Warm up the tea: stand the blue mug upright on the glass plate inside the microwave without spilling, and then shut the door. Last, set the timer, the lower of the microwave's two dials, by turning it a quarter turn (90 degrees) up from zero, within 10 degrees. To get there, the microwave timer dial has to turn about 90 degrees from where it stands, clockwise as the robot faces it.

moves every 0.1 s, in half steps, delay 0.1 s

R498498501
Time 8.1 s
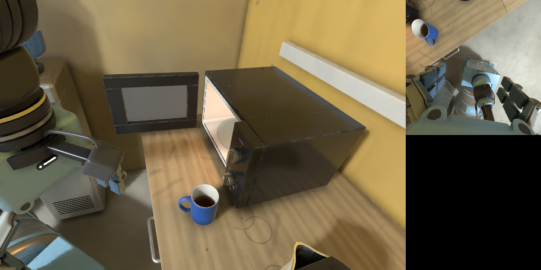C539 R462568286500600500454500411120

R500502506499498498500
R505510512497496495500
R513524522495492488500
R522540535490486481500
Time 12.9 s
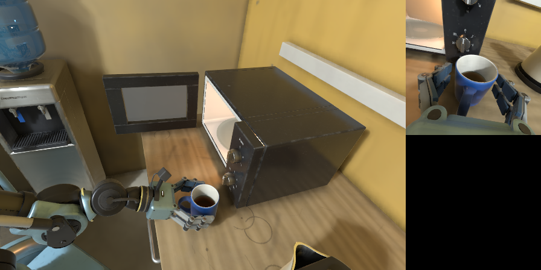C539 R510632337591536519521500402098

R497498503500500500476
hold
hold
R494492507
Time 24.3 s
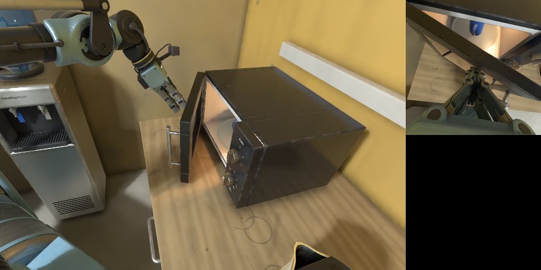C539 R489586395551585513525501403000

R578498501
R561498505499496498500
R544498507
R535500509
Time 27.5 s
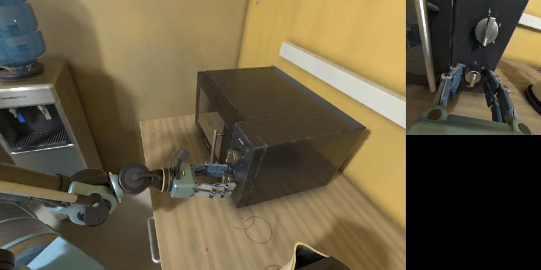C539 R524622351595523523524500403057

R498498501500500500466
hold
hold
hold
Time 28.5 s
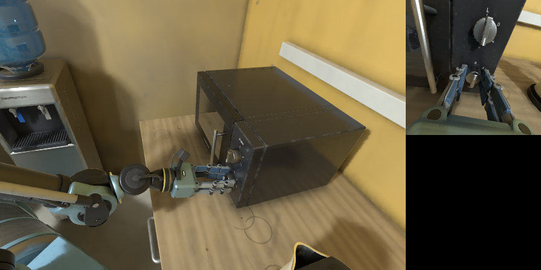C539 R524622351594523525524506403036

R498498501538502512500
R495498503538502512500
R495498503538502512500
R495498505538502512500
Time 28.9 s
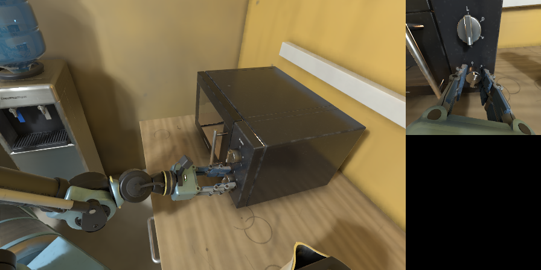C539 R524621351592523531523532408036

R495498505538500514500
R494498507538500514500
R494498507538500512500
R494500507538502512500
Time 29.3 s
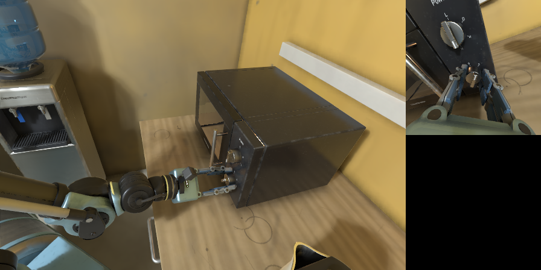C539 R525622350590522537519558421036

R494498507538502512500
R494498507538500512500
R494498507538500514500
R495500505538500514500
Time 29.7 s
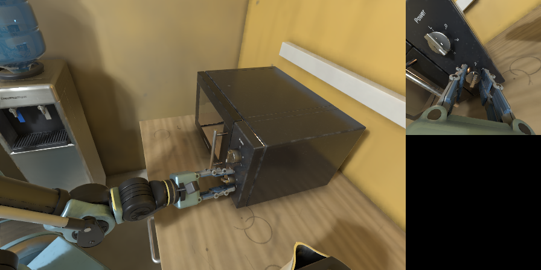C539 R525622350588519543513579439036

R495500505538502514500
R497500503538502514500
R497500503538502514500
R498500501538500514500
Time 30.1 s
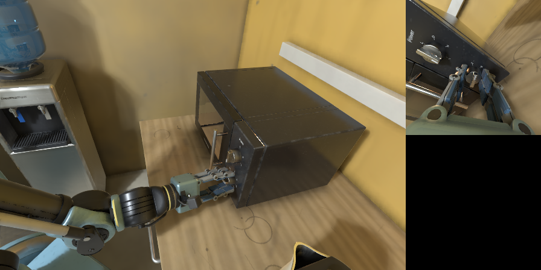C539 R525622350587514547505593463036

R498500501538500514500
R498500501536500513500
R497498503530500512500
R497498503523500508500
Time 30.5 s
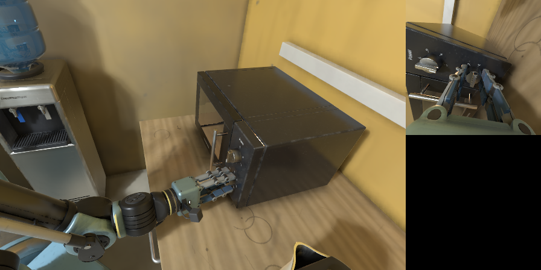C539 R525622350586508550497599489036

R497498503511500505500
hold
hold
hold
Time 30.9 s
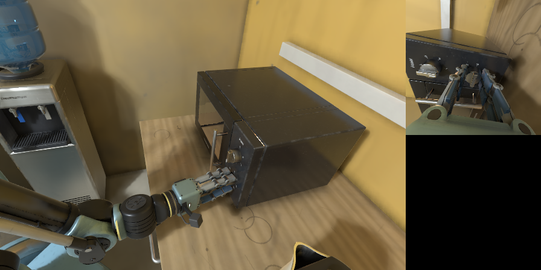C539 R525622350586506550493600500036

hold
R497498503500498500526
hold
hold
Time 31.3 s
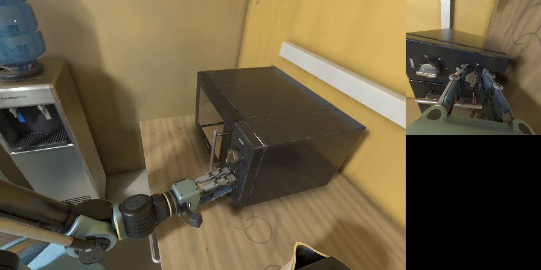C539 R525622350586506550493600500036

R498498501
hold
R490498499
R479496495500500500504
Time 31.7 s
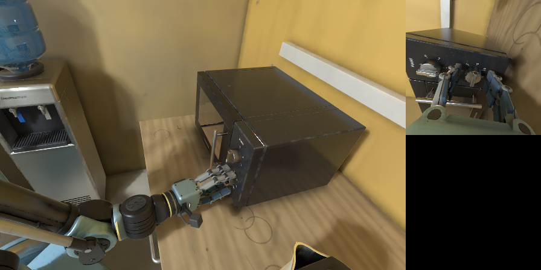C539 R525622350586506551493600500062

R457494489500500502500
R439492482498500501523
R427486479497500505500
R427478479496500509535
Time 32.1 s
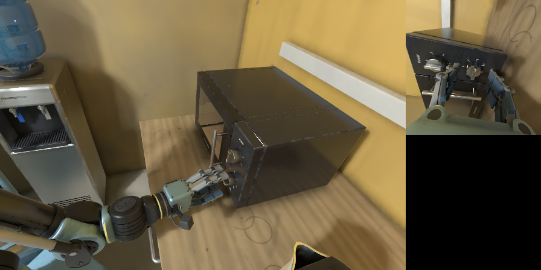C539 R517622347586507551492600499077

R430472484493500511500
R432470485493500511520
R443474489494500509500
R460482494497500505500
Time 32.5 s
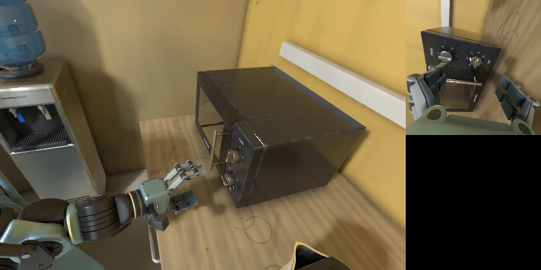C539 R503617343585515551485599495119

R479490501
hold
R495498505500500500500
hold
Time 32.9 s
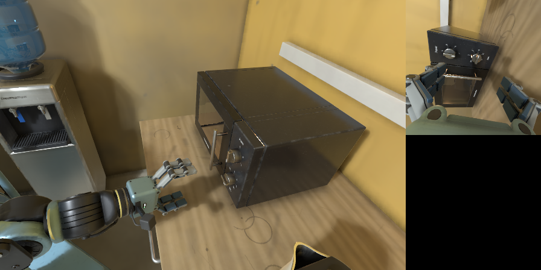C539 R498615341584518551483598494120

R497498505
hold
hold
hold
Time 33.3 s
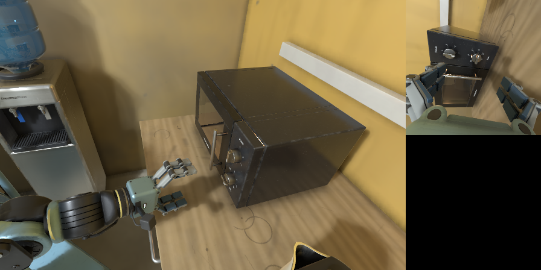C539 R498615341584518551483598494120

hold
hold
hold
hold
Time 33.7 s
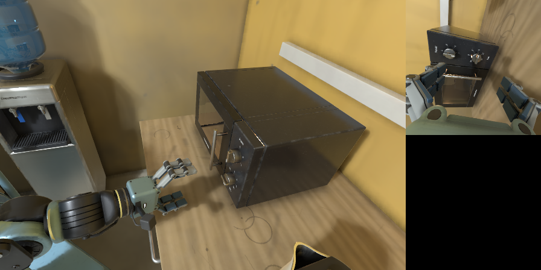C539 R498615341584518551483598494120

hold
hold
hold
hold
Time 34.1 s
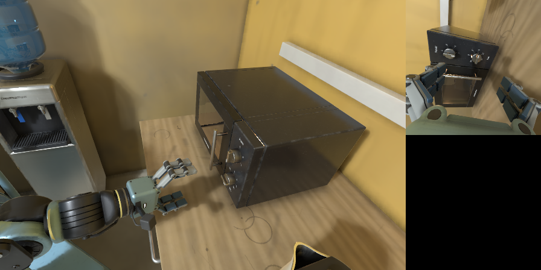C539 R498615341584518551483598494120

hold
hold
hold
hold
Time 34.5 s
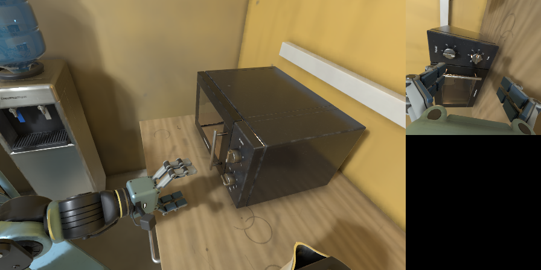C539 R498615341584518551483598494120

hold
hold
hold
hold
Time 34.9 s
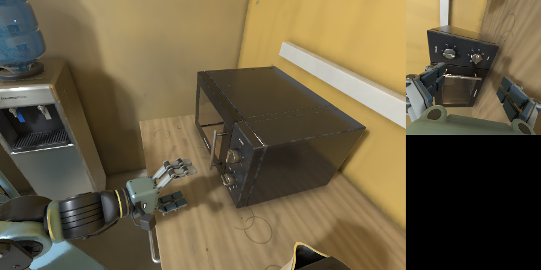C539 R498615341584518551483598494120

hold
hold
hold
hold
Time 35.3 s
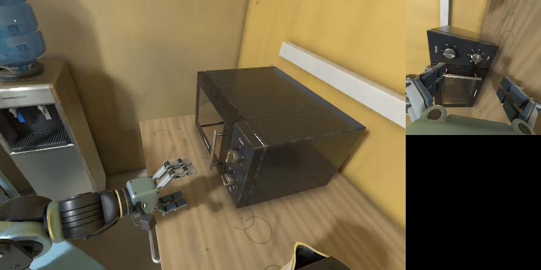C539 R498615341584518551483598494120

done
